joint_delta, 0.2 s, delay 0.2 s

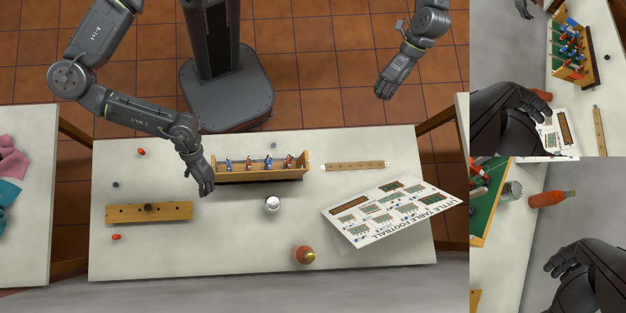R joints 61 63 -81 113 31 -61 21, 528 -298 927, 18 -50 -85, 85 52 -12, 56, tips 13 5 105, 18 73 106, 4 73 106, -10 74 102, -23 75 92. L joints 99 77 -113 105 113 -39 -69, 502 321 990, 33 9 -94, -26 97 0, 50, tips 13 -8 105, 18 -71 105, 3 -71 105, -11 -71 102, -23 -73 92. Torso joints 774. Base. Camera 707 -250 1946, -20 8 -98, 40 92 0

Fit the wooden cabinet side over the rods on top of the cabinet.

R445541527317623641515499t500500500i500500500m500500500r500500500l500500500 L500500500500500500500501t500501500i500500500m501500500l500500500 B500500500
